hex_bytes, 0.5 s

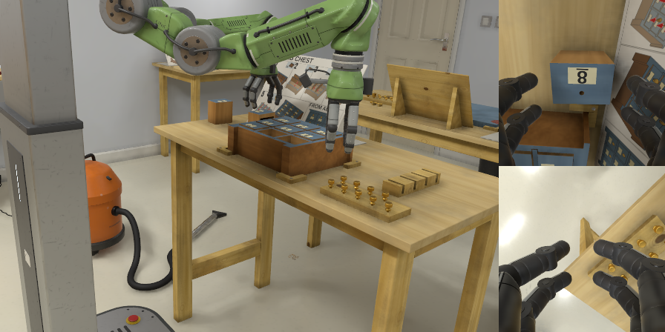R 192 261 929, -1 100 0, 13 0 99, 23, tips 18 -19 147, 18 19 147, -18 19 147, -18 -19 147. L 57 317 1609, 0 100 0, 75 0 67, 87, tips 18 51 146, 18 -51 147, -18 -51 147, -18 51 146. Base. Camera 435, 1 32 95, 100 -4 0

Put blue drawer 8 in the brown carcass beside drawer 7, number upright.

807809800800800800D2B80080080080080080080080080080080080081C8018058008008004EE800800800800800800800800800800800800800800800
